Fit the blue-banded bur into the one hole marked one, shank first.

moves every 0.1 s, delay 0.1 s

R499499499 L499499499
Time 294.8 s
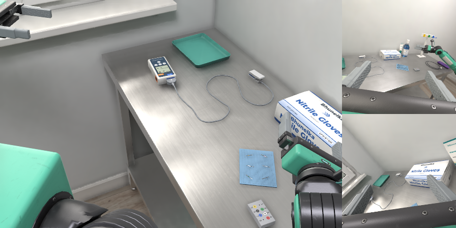C540 R570620378526510596585544472110e541656243 L423592445598508485485496401110e307644412

R498504499497500499500 L506503498499501501500
R496511500492499498500 L518508496498502502500
R496520502486499497500 L533515493496503504500
R497527504480501496500 L545522491494504506500
R498531509477504495500 L553526489493505507500
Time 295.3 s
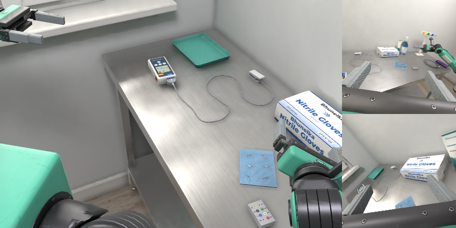C540 R569628379526527593587535465110e546650243 L436598443597512480481489402110e315644417

R499531513477507495500 L555526489493505507500
R499528515478511496500 L554526489494504507500
R498524516480514497500 L553526489494504508500
R495521516483516498500 L553526489494504508500
R491520515486518500500 L554526489495504508500
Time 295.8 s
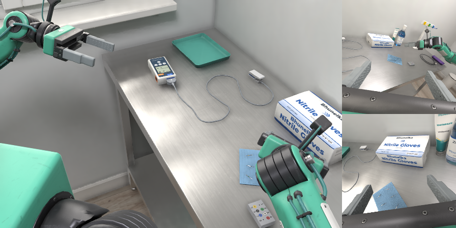C540 R569644388545557569578512439110e568632262 L465613437592523469475474407110e337644425

R486518512488519501500 L553526489495503508500
R480518508489519502500 L553526489495503508500
R476517504491518502500 L548524490495503507500
R475515501494515503500 L540519492496502506500
R478511498496511503500 L529513494498501505500
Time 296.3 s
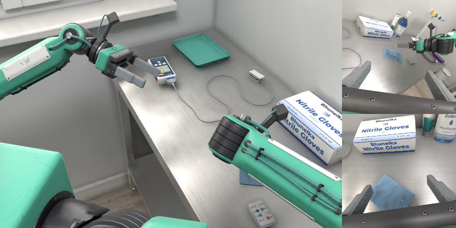C540 R559654392561568540554501416110e581599297 L492626432586532461474462411110e361643429

R484507497497507502500e499471533 L519509495499501503500
R490504497499504501500e497481522 L510505497
L503501499
hold
hold
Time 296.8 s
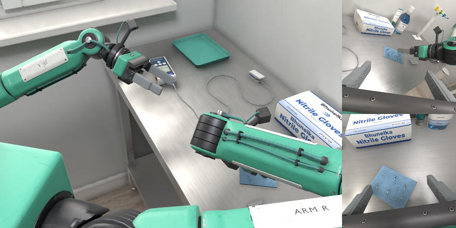C540 R555656392562570534548500412110e580591307 L498629431585534460474461412110e367642428

hold
hold
R499498500 L498498499
R499497499
L498498499
L498498499
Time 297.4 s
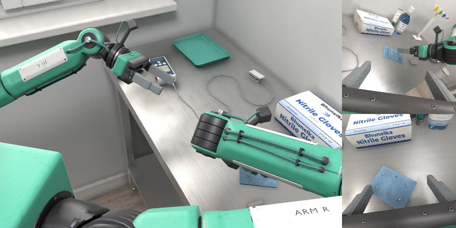C540 R555656392562571534548500412110e580591306 L498629431585534460474461412110e367642429

hold
R499499500500500500460
R500502500500502500460
R503506499500505500460
R505512498499507500460
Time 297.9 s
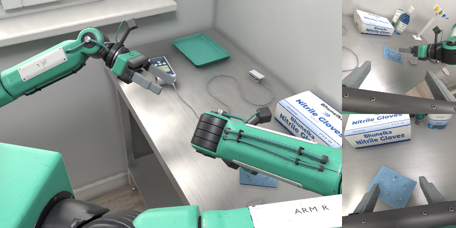C540 R556657392563571532545500411068e580590308 L498629431585534460474461412110e367642429

R507517498499509500463e496487522
R507519498500509500500e494483525
R504517499500506500500e495483521
R501513499500503500500e496489516
R500507499500502500500
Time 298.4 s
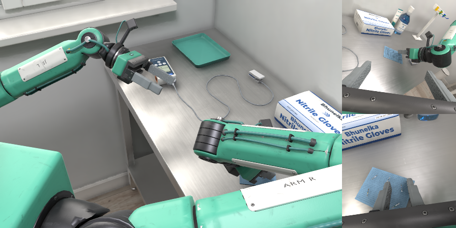C540 R559666391567571524534500406031e578584318 L498629431585534460474461412110e367642429

R499504499
R499501499
hold
hold
R500502499500501500477
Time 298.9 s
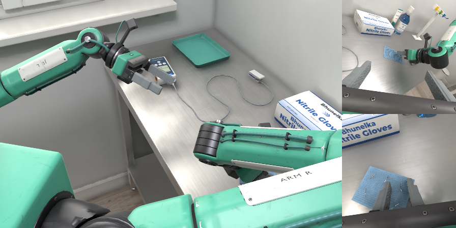C540 R559668391567571523533500406031e578584319 L498629431585534460474461412110e367642429

R500505498501502500500
R500505498
R499503499
R499502500
R499502499e497494508
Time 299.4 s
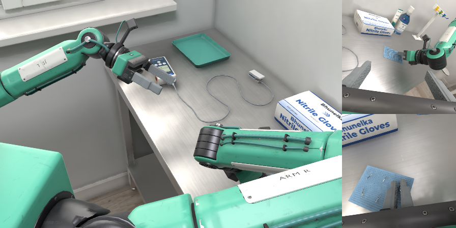C540 R559670391567571522531500405007e578584321 L498629431585534460474461412110e367642429

R499501499
hold
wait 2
R499499499
R499498499499500500503
R499497499500500500503
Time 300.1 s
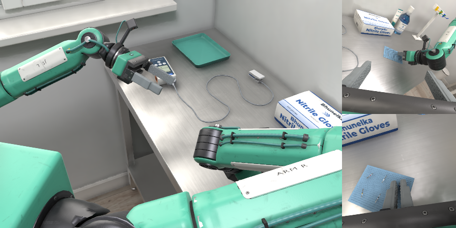C540 R559670391567571522531500405007e577582322 L498629431585534460474461412110e367642429

hold
R499498499500500500496
hold
hold
R499499499
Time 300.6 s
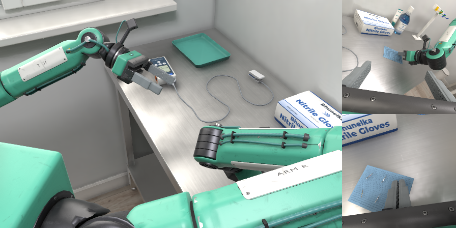C540 R559670391567571522531500405002e577582322 L498629431585534460474461412110e367642429

R499500499
R499500499500500500495
hold
hold
hold
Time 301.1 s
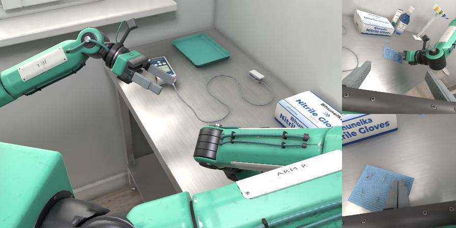C540 R559670391567571522531500405000e577582322 L498629431585534460474461412110e367642429

R499496499
R499492499
R499488499
R499487499
hold
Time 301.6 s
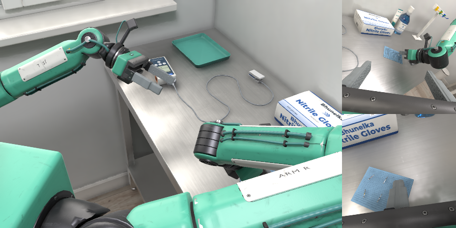C540 R559667391567571522531500405000e577582320 L498629431585534460474461412110e367642429

hold
hold
R499500500500500500528
R499502499
R499503499
